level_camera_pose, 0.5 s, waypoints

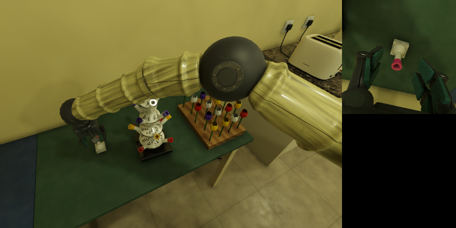R -322 615 433, -11 96 24, -91 0 -42, 66. Base. Camera 706, 2 72 69, 100 -3 0
R419654358489596524409500458066 B500500500

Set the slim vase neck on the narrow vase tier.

R417678364
